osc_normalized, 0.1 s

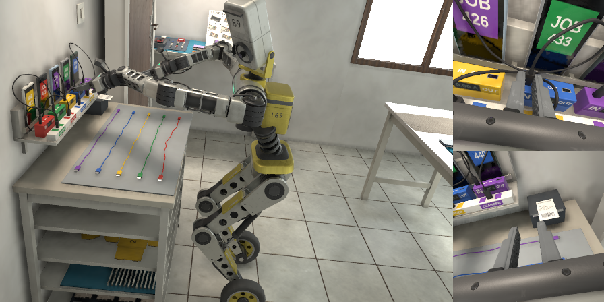R 533 -269 218, 91 1 -41, 1 -100 0, 26. L 737 -26 211, 92 -1 -39, -1 -100 0, 11. Base. Camera 194 1541 792, -5 -89 -45, -99 0 13

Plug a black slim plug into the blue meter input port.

[0.000, 0.000, 0.000, 0.000, 0.000, 0.000, 0.53, 0.003, 0.000, 0.024, 0.000, 0.000, 0.000, 1.00, 0.000, 0.000, 0.000]
